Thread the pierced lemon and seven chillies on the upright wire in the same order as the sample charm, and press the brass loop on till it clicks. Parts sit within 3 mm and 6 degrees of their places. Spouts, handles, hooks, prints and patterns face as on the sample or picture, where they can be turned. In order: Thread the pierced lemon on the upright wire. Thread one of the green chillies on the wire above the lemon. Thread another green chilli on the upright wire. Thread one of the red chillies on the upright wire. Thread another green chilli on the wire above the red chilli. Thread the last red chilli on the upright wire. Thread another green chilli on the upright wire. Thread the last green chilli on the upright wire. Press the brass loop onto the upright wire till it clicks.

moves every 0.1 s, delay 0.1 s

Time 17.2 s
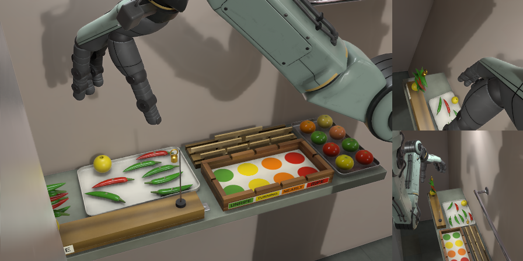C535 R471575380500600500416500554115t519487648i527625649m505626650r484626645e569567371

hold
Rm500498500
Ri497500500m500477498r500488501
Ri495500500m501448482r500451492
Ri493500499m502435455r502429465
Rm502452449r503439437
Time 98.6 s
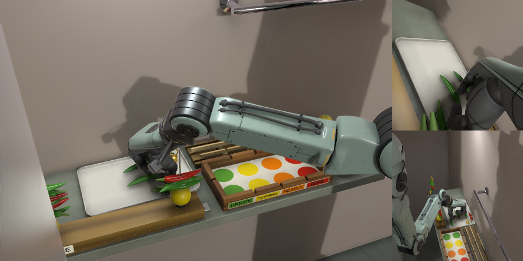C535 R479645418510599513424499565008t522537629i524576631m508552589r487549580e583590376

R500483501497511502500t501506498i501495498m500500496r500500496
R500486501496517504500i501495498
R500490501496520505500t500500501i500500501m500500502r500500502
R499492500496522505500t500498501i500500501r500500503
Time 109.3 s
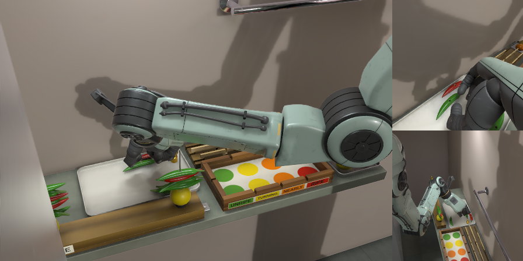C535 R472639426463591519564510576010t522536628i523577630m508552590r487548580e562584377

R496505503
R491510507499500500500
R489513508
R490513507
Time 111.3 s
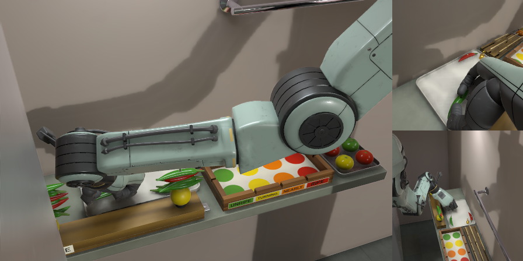C535 R453644405463591520565510576010t522536628i523578632m508553590r487548580e541572370

R513480523502509500500i500500499
R521486536504515499500i500499498
R523492540504517499500
R522496539505516499500
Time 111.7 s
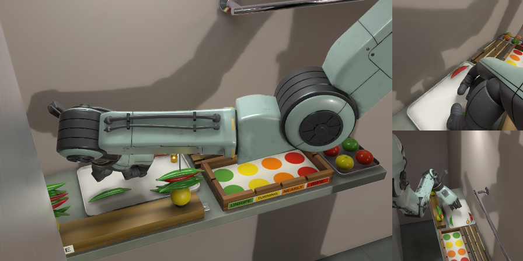C535 R461638418468590530578507562010t522536628i523577630m508553590r487548580e543573375

R522501538505515498500
R520504535504514498500
R515504527503511498500
R510502517502507498500
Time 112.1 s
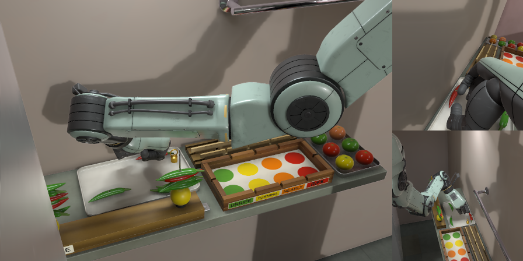C535 R470639434478589541589501545010t522536628i523577630m508553590r487548580e540571381

R505501508501504499500
R502500502
hold
hold
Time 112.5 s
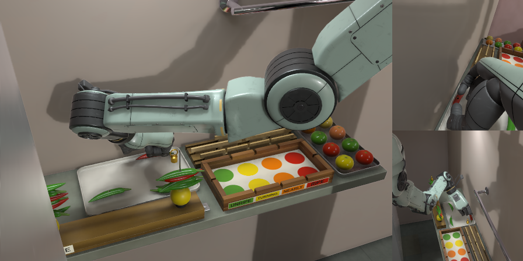C535 R472639436480589542591500542010t522536628i523577630m508553590r487548580e539570382

R499507503500502501500
R498513507500504502500
R498514507499503502500
R499513504499502502500
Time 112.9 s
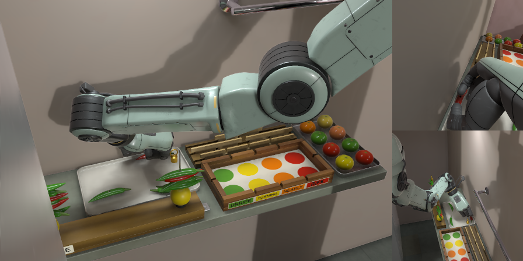C535 R471644438480588543592502538010t522536628i523577630m508553590r487548580e536567384

R498509499
R497505493
R494502488
R493502484
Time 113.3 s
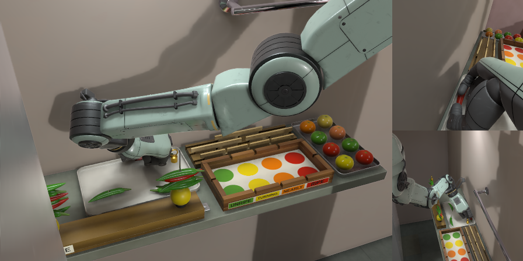C535 R470646436480588543593503537010t522536628i523577630m508553590r487548580e532564383

R493501482i500500501
R495501481
R497501480
R498502479
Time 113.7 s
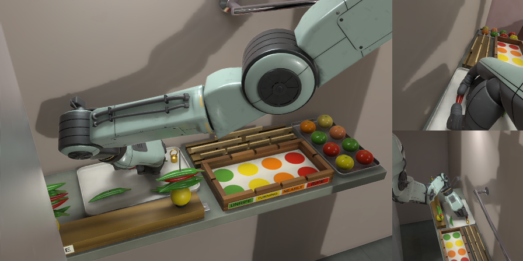C535 R467646427480588543593503537010t522536628i524577631m508553590r487548580e530562379

R498501479
R498499480t500501501i500498500
R499495484t500501500i500498499
R500491488t500503499i500496498m500500498r500500498
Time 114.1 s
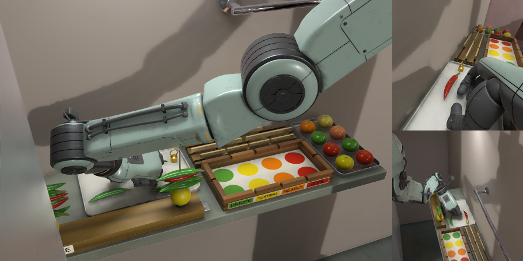C535 R467646419479588543593503537008t522537629i524576631m508553590r487548580e530563375

R501488494499496500500t500502500i500499500m499500500r500501500
R502487498499492500500t500501500i500499500
R505487500499490499500t500498501m500500501r500500501
R505487500498486499500t500498500
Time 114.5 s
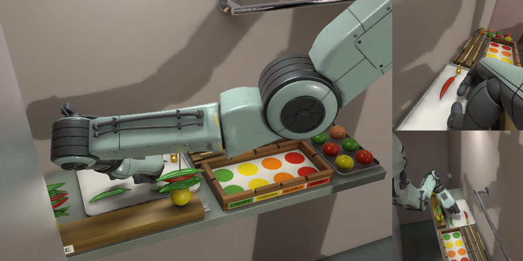C535 R467640417476589539588504546006t522538629i524574630m508552589r487549580e539571374

R506489499498483499500t500501499i500497499m500500499r500500499
R507490499498481499500t500500499i500500501m500500501r500499500
R507490499498478498500t500502499i500499499m500500499r500500499
R507490500499476498500t500501501i500501501m500500501r500500501
